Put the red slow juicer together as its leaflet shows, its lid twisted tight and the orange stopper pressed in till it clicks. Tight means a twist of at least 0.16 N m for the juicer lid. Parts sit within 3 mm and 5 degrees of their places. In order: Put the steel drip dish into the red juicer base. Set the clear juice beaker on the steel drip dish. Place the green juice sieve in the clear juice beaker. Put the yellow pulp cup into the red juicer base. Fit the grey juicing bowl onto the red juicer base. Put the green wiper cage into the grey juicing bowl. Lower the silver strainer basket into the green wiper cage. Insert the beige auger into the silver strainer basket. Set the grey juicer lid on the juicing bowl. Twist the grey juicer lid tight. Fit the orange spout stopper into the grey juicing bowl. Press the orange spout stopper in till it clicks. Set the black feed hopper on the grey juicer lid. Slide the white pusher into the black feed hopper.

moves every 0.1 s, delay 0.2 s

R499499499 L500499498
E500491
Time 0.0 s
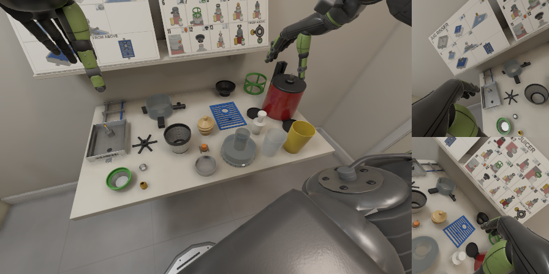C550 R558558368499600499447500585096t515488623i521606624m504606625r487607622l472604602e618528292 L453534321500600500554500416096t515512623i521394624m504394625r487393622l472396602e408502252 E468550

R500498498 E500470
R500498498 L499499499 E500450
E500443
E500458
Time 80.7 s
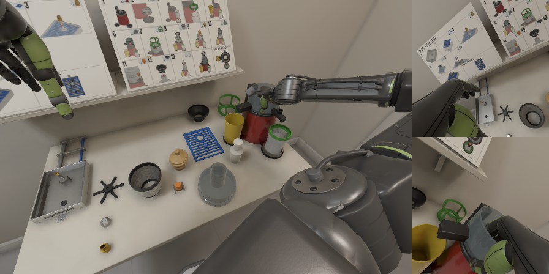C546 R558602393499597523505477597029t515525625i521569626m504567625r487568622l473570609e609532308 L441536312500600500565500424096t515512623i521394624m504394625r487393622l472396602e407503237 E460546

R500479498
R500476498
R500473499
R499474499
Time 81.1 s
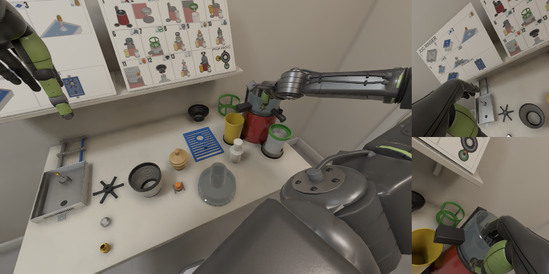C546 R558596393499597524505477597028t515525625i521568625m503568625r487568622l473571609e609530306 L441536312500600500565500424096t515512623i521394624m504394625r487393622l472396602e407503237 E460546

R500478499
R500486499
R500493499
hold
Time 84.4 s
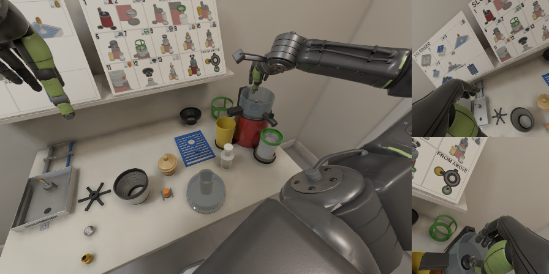C546 R545575392499597524505476597028t515525625i521568625m503568625r487568622l473571609e607532311 L441536312500600500565500424096t515512623i521394624m504394625r487393622l472396602e407503238 E460546

B494448499
B494445500
B493444500
B493444499
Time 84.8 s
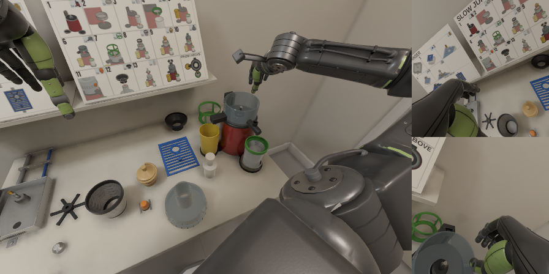C546 R545575392499597524505476597028t515525625i521568625m503568625r487568622l473571609e607532311 L441536312500600500565500424096t515512623i521394624m504394625r487393622l472396602e407503238 E460546

B493444499
B493445499
B493446499
B494449499
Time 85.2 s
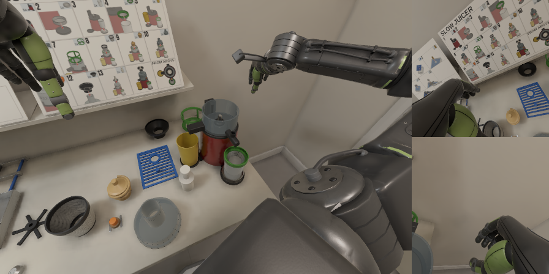C546 R544576392499597523505477597028t515525625i521568625m503568625r487568622l473571609e607532311 L441536312500600500565500424096t515512623i521394624m504394625r487393622l472396602e406503237 E460546

B495452500
B495457500
B495461500
B496467499
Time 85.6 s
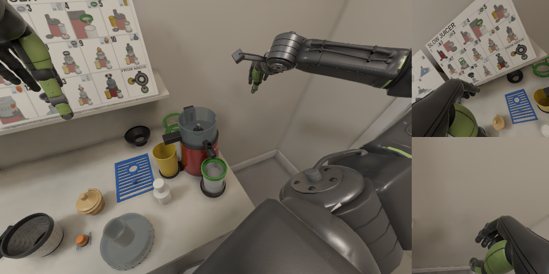C546 R544576391499597523505477597028t515525625i521568625m503568625r487568622l473571609e606532311 L441536312500600500565500424096t515512623i521394624m504394625r487393622l472396602e406503237 E460546

B497474499
B497480500
B498486500
B499493500
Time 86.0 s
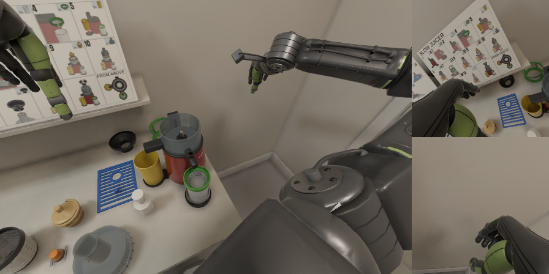C546 R544576391499597523505477597028t515525625i521568625m503568625r487568622l473571609e606532310 L440536312500600500565500424096t515512623i521394624m504394625r487393622l472396602e405503236 E460546

hold
hold
hold
hold
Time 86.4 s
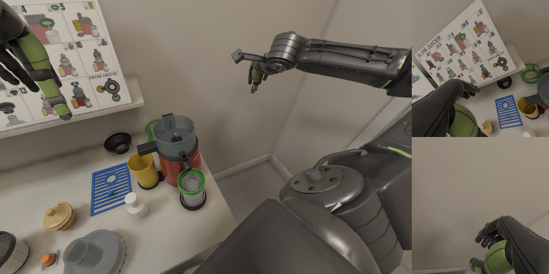C546 R544575391499597524505477597028t515525625i521568625m503568625r487568622l473571609e606532311 L440536312500600500565500424096t515512623i521394624m504394625r487393622l472396602e406503236 E460546

hold
hold
hold
hold
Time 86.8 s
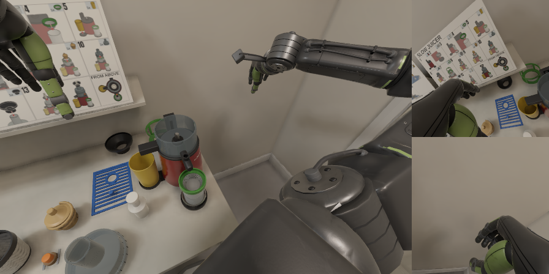C546 R544575392499597524505477597028t515525625i521568625m503568625r487568622l473571609e607532311 L441536312500600500565500424096t515512623i521394624m504394625r487393622l472396602e407503237 E460546

hold
R499499499i500501500m501501500r500501500l500501500
R494502499500496500500t500498500i500502500m501503500r500502500l500502500
R488505499500492500500
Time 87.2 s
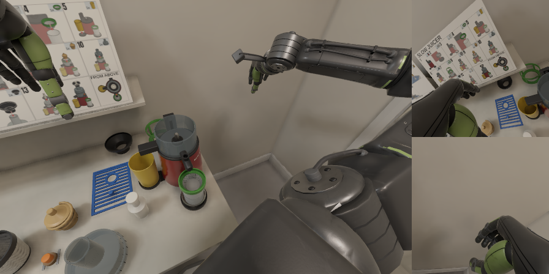C546 R544575392499597524505476597028t515525625i521568625m503568625r487568622l473571609e607532311 L441536312500600500565500424096t515512623i521394624m504394625r487393622l472396602e407503237 E460546

R482509499500489500500
R477512500499486500500
R473514500499483499500
R470516500500481499500
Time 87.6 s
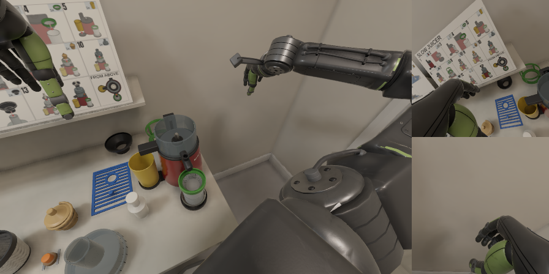C546 R541577392497597523497477597032t515523625i521570625m504570625r487570622l473572609e606534313 L441536312500600500565500424096t515512623i521394624m504394625r487393622l472396602e407503237 E460546

R470516500500481500500
R470515500499481500500
R470515500499482500500
R469515500500481500500
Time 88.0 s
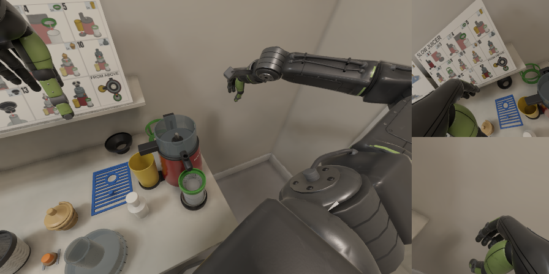C546 R527586392491598520468478592032t515523625i521570625m504571625r487570622l473573609e604540318 L441536312500600500565500424096t515512623i521394624m504394625r487393622l472396602e407503237 E460546

R470515500500481500500
R470515500500482500500
R470515500500481499500
R470515500500481499500
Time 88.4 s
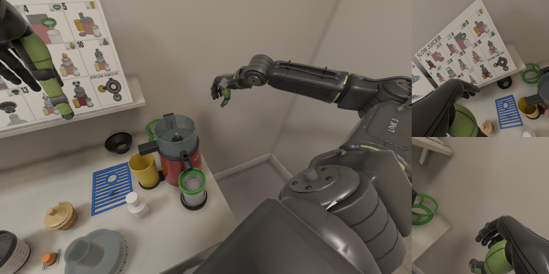C546 R513593393487598516443479580032t515523625i521570625m504571625r487570622l473573609e599550325 L441536312500600500565500424096t515512623i521394624m504394625r487393622l472396602e407503237 E460546

R470515500500481500500
R469516500500481500500
R470516501500481499500
R470515501500481499500
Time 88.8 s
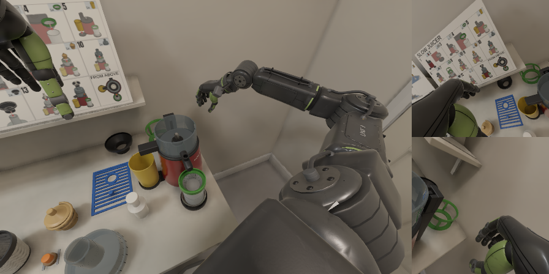C546 R500601393483598511423480560032t515523625i521570625m504571625r487570622l473573609e590563332 L441536312500600500565500424096t515512623i521394624m504394625r487393622l472396602e407503237 E460546

R470515500500481499500
R470515500501482499500
R470515501501482499500
R470515501501481499500
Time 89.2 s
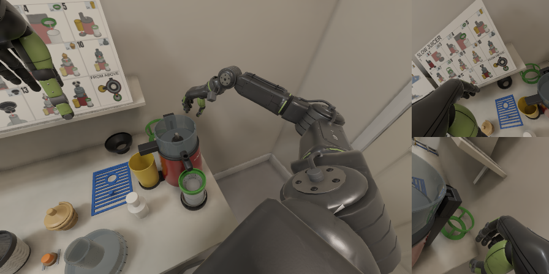C546 R486608393482598505408482536032t515523625i521570625m504571625r487570622l473573609e576574338 L441536312500600500565500424096t515512623i521394624m504394625r487393622l472396602e407503237 E460546

R470515500501481500500
R470515500501482500500
R474513500501484499500
R479509500500487499500
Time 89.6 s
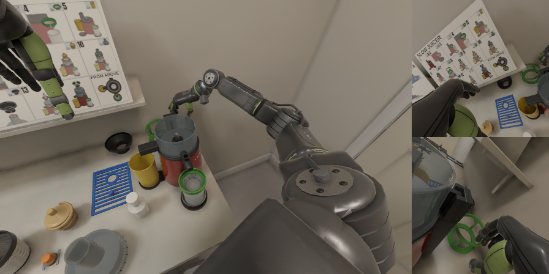C546 R473616394482598500402482509032t515523625i521570625m504571625r487570622l473573609e559580342 L441536312500600500565500424096t515512623i521394624m504394625r487393622l472396602e407503237 E460546

R485506500500491500500
R490504499501494500500
R495501499501497500500
hold
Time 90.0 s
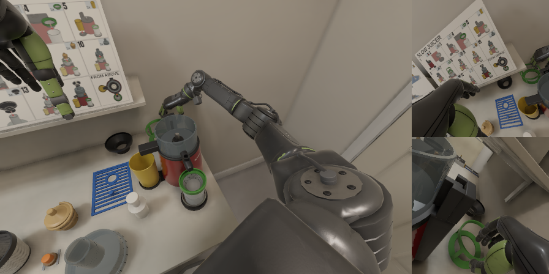C546 R464621394483599496402483489032t515523625i521570625m504571625r487570622l473573609e543580344 L441536312500600500565500424096t515512623i521394624m504394625r487393622l472396602e408503237 E460546

hold
hold
R500499498
R500503498
R500509498
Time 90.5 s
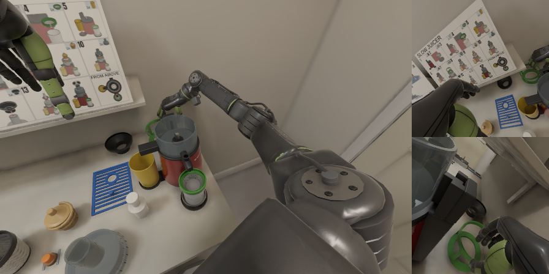C546 R462622394483599497402483486032t515523625i521570625m504571625r487570622l473573609e540580344 L441536312500600500565500424096t515512623i521394624m504394625r487393622l472396602e407503237 E460546

R499514498
R499517498
R499515498
R500511498
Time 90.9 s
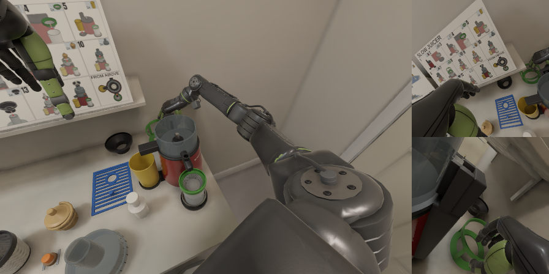C546 R462627394483599497402483486032t515523625i521570625m504571625r487570622l473573609e540581344 L441536312500600500565500424096t515512623i521394624m504394625r487393622l472396602e407503237 E460546

R500506499
R500502499
hold
hold
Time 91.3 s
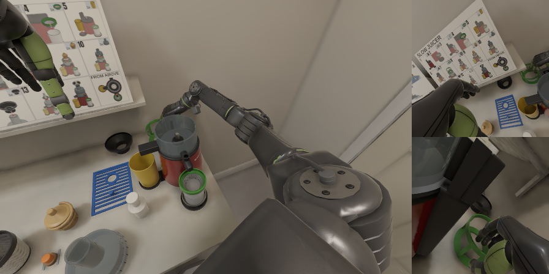C546 R462632394483599497402483486032t515523625i521570625m504571625r487570622l473573609e538583343 L441536312500600500565500424096t515512623i521394624m504394625r487393622l472396602e407503237 E460546

Rt500507500i500495500m500495500r500494500l500495500
hold
Ri500495500r500494500l500495500
Rt500505500i500495500m500495500r500494500l500495500
Rt500505500i500495500m500495500r500494500
Rt500505500i500495500r500494500l500496500
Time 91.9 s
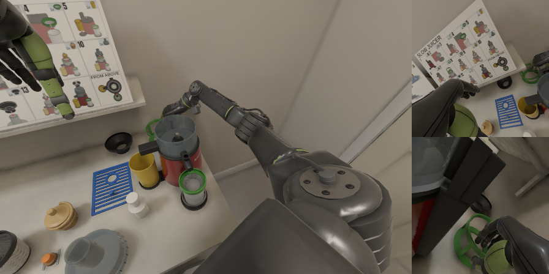C546 R462632394483599497402483486021t515529625i521565625m504566625r487565622l473568609e538584343 L441536312500600500565500424096t515512623i521394624m504394625r487393622l472396602e407503237 E460546

Rt500505500i500494500m499495500r500494500l500496500
Rt500505500i500494500m499495500r500494500l500496500
Rt500505500i500494500m500495500r500494499l500496500
Rt500506500m500495500r500495499l500496500
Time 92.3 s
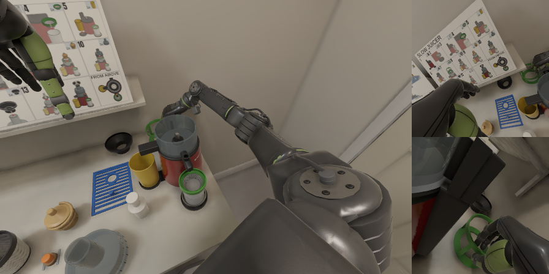C546 R462632394483599497402483486012t515534625i521560626m504561625r487558622l473564609e538584343 L441536312500600500565500424096t515512623i521394624m504394625r487393622l472396602e407503237 E460546

Rt500501499i500499499m500495500r500499499l500496500
Rm500495500l500496500
Rt500509497i499494498m500500499r501498499l500493500
Rt501519494i499489497m500499498
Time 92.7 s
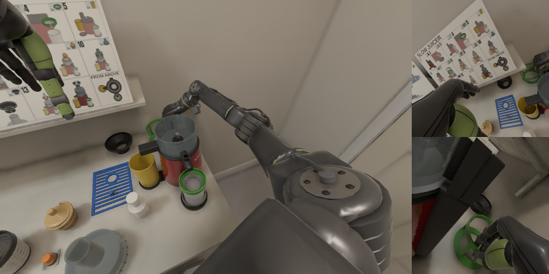C546 R462632394483599497402483486004t515537626i522556626m504555625r487553622l473559609e538583343 L441536312500600500565500424096t515512623i521394624m504394625r487393622l472396602e407503237 E460546

Rt502527490i499485495m501497497
Rt503528489i499484494m501495498r501496498
Rt502526489i498483493
hold
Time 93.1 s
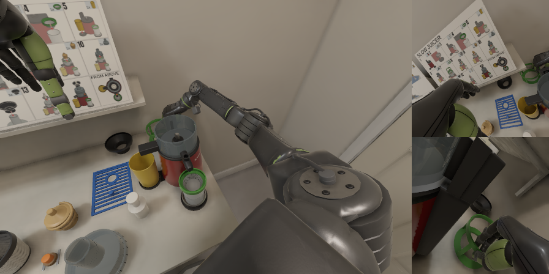C546 R462632394483599497402483486001t515539625i522556626m504553624r487554622l473551609e538583343 L441536312500600500565500424096t515512623i521394624m504394625r487393622l472396602e407503237 E460546

R500497498
R500495498
R500490498
R500485499
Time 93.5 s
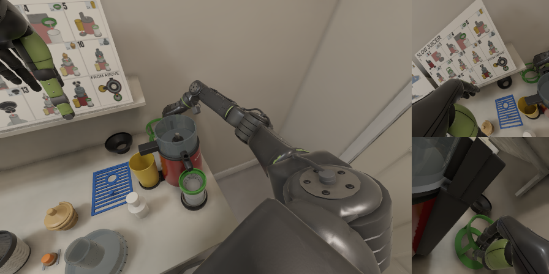C546 R462632394484599497402483486000t516540625i520557626m505553625r488553621l473551609e538583343 L441536312500600500565500424096t515512623i521394624m504394625r487393622l472396602e407503237 E460546

R500482499
R501481498
R500485498
R500492498e501495502
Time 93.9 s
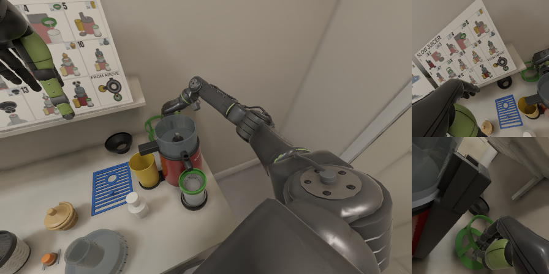C546 R462627394483599497402483486000t516540625i520557626m505553625r488553621l473551609e539582343 L441536312500600500565500424096t515512623i521394624m504394625r487393622l472396602e407503237 E460546

hold
hold
Rt501524490i500482493m500495497r500498499
R502494498
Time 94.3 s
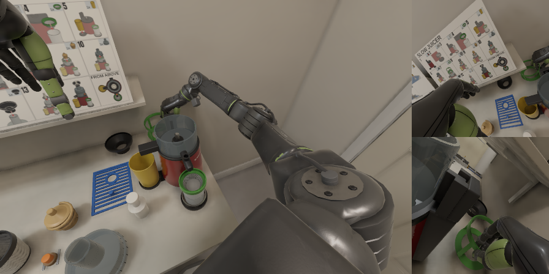C546 R462623394484599497402483486000t516540625i520557626m505553625r488553621l473551609e540580344 L441536312500600500565500424096t515512623i521394624m504394625r487393622l472396602e407503237 E460546

R506485498500502500500
R511475498500505501500
R515466497500507501500
R518459498500508501500
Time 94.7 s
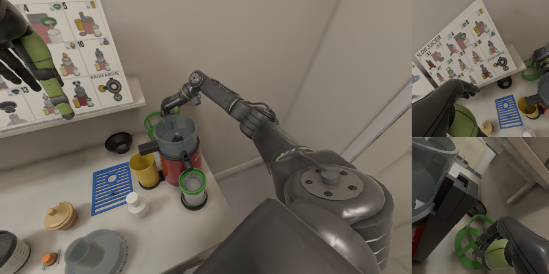C546 R463621394484599497402483487000t516540625i520556626m504553624r488554621l473551609e543580344 L441536312500600500565500424096t515512623i521394624m504394625r487393622l472396602e408503237 E460546

R519454499500508502500
R518453500500509502500
R518451500499510501500e520481501
R518452497499508501500e518480501
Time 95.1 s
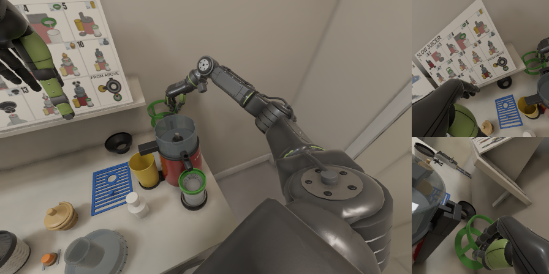C546 R469606394482598499402482497000t516540625i520556626m504553624r488554621l473551609e554575345 L441535312500600500565500424096t515512623i521394624m504394625r487393622l472396602e407503237 E460546

R517452492500507502500e518482500
R517454486500506502500
R518457478500504501500
R518463470500501500500
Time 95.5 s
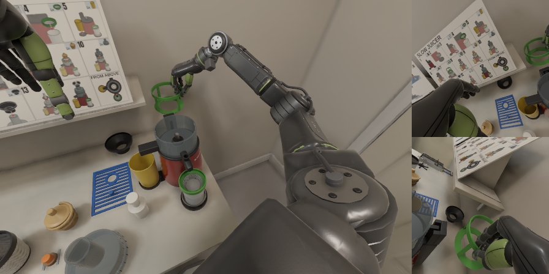C546 R478583393479598501403479511000t516540625i520556626m504553624r488554621l473551609e563567345 L441536312500600500565500424096t515512623i521394624m504394625r487393622l472396602e407503237 E460546

R517469463500499500500
R516478458499497499500
R515486454499495498500
R512495452499494498500
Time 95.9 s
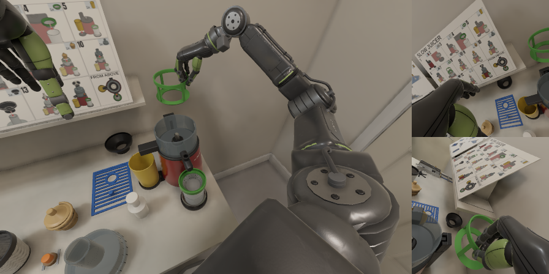C546 R486567382478598502404478514000t516540625i520556626m504553624r488554621l473551609e573562343 L441535312500600500565500424096t515512623i521394624m504394625r487393622l472396602e407503237 E460546

R508502451499493499500
R504506454499493499500
R501509461499494499500
R500509471499495499500t500524490
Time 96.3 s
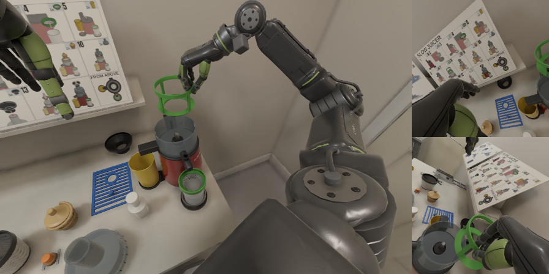C546 R491563361480598500402480507000t516540625i520556626m504553624r488554621l473551609e584559337 L441535312500600500565500424096t515512623i521394624m504394625r487393622l472396602e407503237 E460546

R500507479500496499500
R499503487
R500501494500499500500
R500499498
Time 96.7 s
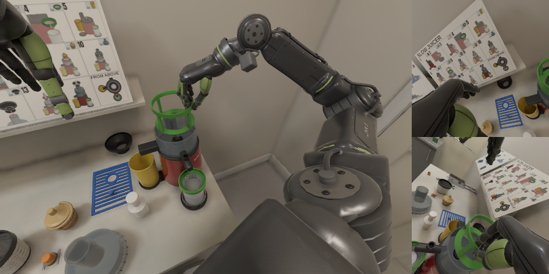C546 R492567348482598498402482499000t515540625i520556626m504553624r488554621l473551609e589557334 L441535312500600500565500424096t515512623i521394624m504394625r487393622l472396602e407503237 E460546

hold
hold
R497501499499500500500
R496503500
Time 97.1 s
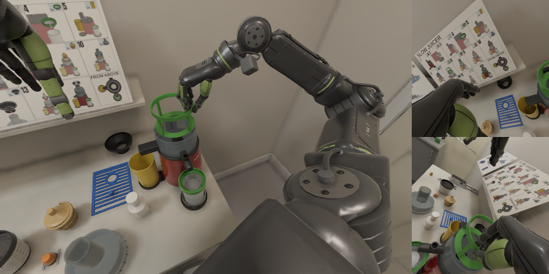C546 R492568347482598498402482499000t515540625i520556626m504553624r488554621l473551609e589557333 L441536312500600500565500424096t515512623i521394624m504394625r487393622l472396602e407503237 E460546

R497508500499500499500
R499514499
R500522498
R501527498
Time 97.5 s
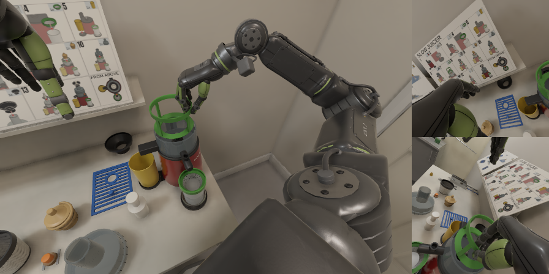C546 R491570348482598496402482499000t515540625i520556626m504553624r488554621l473551609e589558334 L441536312500600500565500424096t515512623i521394624m504394625r487393622l472396602e407503237 E460546

R500525498
R500519499
R500513499
R500507499
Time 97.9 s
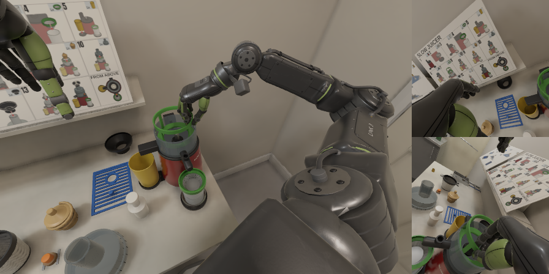C546 R491581347483598496402483499000t515540625i520556626m504553624r488554621l473551609e592557331 L441535312500600500565500424096t515512623i521394624m504394625r487393622l472396602e407503237 E460546

R499504498
R499502498
hold
R500499499
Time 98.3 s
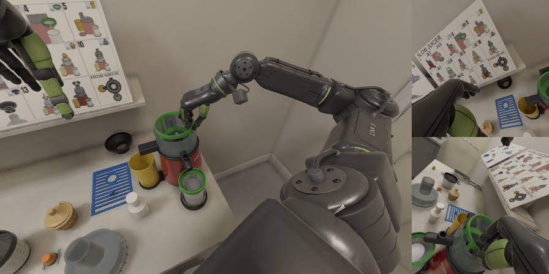C546 R491586348483598496402483499000t515540625i520556626m504553624r488554621l473551609e593557330 L441536312500600500565500424096t515512623i521394624m504394625r487393622l472396602e407503237 E460546

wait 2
Rt500512496i500491497m500497499r500499500
Rt501500500i500499500m500499500r500499500
Rt500498500i500502500m500502500r500502500l500502500
Rt500496500i499504500m500504500r500504500l500505500
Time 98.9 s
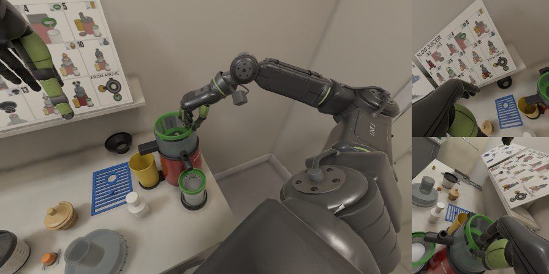C546 R491586348483598496402483499001t515539625i521556627m504553625r487554622l473551609e593557330 L441536312500600500565500424096t515512623i521394624m504394625r487393622l472396602e407503237 E460546

Rt499490499i500509499m500510500r500511500l499515500
Rt499484499i500516499m500515501r500513500
Rt500488499i501509499m500511501
Rt500495500i501503500l500508500
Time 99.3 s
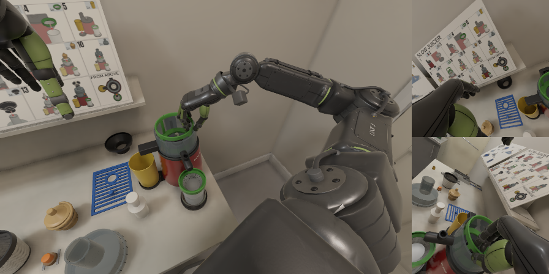C546 R491586348483598496402483499014t515532625i520563626m504560625r487561622l472560609e593557330 L441536312500600500565500424096t515512623i521394624m504394625r487393622l472396602e407503237 E460546

Ri500498500
R500499498t500502500i500498500
R500496498
R500489498
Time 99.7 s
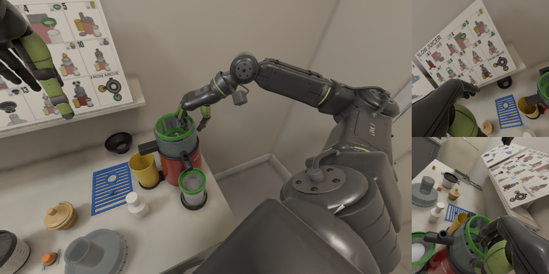C546 R491586348483598496402483499029t515524624i521569626m504568625r487569622l472570609e593557330 L441536312500600500565500424096t515512623i521394624m504394625r487393622l472396602e407503237 E460546

R499483499
R499481498
R500485498
hold
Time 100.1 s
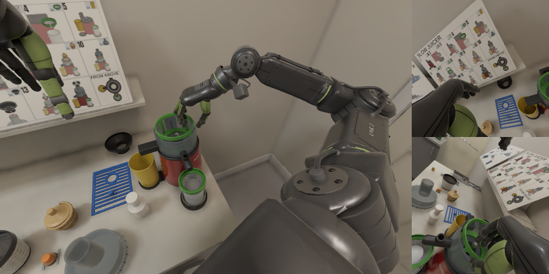C546 R491581348482598496402482499028t515525624i521568626m504568625r487569622l472571609e593557331 L441535312500600500565500424096t515512623i521394624m504394625r487393622l472396602e407503237 E460546

R500497499
Re501495500
hold
hold
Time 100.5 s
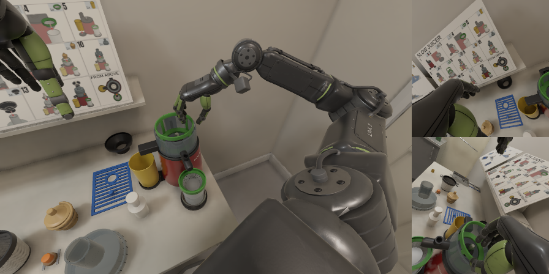C546 R491578347483598496402483499028t515525624i521568626m504568625r487569622l472571609e592558332 L441535312500600500565500424096t515512623i521394624m504394625r487393622l472396602e407503237 E460546

hold
hold
R493496493
R485492487
R476489480
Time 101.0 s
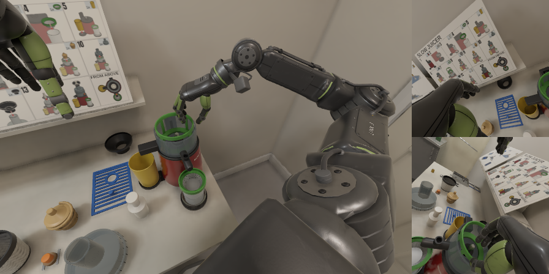C546 R491578348483598496402483499028t515525624i521568626m504568625r487569622l472571609e592556332 L441535312500600500565500424096t515512623i521394624m504394625r487393622l472396602e407503237 E460546

R470490475
R464495472500501499500
R461502471
R461511474
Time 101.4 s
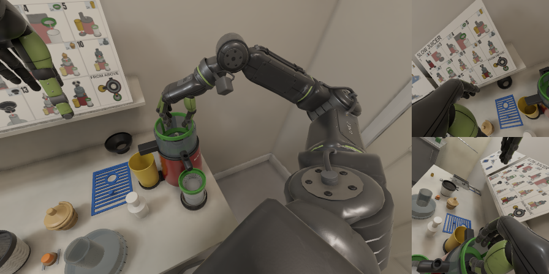C546 R481575340483598496402483499028t515525624i521568626m504568625r487569622l472571609e582561338 L441535312500600500565500424096t515512623i521394624m504394625r487393622l472396602e407503237 E460546

R462519477
R464526481501499501500
R466530484
R467533488500499501500
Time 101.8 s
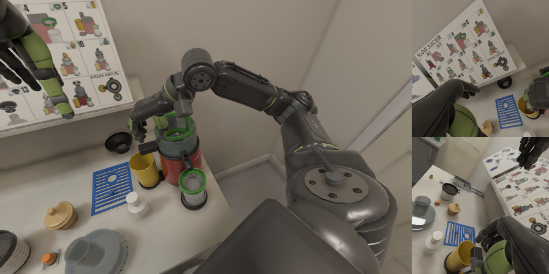C546 R463581328484599496401484499028t515525624i521568626m504568625r487569622l472571609e563568345 L441535312500600500565500424096t515512623i521394624m504394625r487393622l472396602e407503237 E460546

R469535490
R475532492
R481527495
R487520497
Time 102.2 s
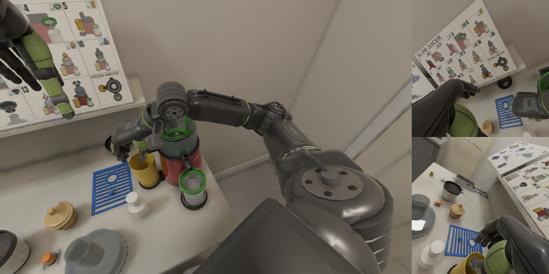C546 R450595323484599495401484498028t515525624i521568626m504568625r487569622l472571609e550578345 L441535312500600500565500424096t515512623i521394624m504394625r487393622l472396602e408503237 E460546

R493514498
R497506499
hold
R500499498
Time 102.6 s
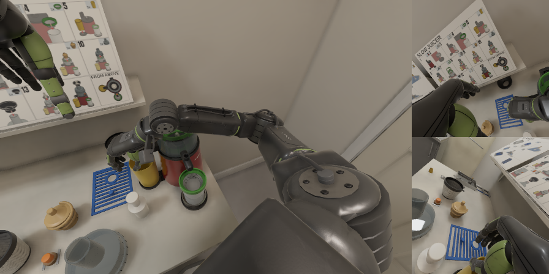C546 R444605322483599496401483498028t515525624i521568626m504568625r487569622l472571609e546583343 L441535312500600500565500424096t515512623i521394624m504394625r487393622l472396602e408503237 E460546

hold
B500501500
R500499499 B500507500
B499518500
B499532501
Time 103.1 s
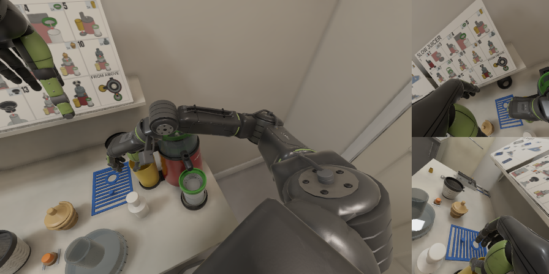C546 R444605322483598496401483498028t515525624i521568626m504568625r487569622l472571609e546583343 L441535312500600500565500424096t515512623i521394624m504394625r487393622l472396602e407503237 E460546

B498543502
B498552502
B497557501
B497558501
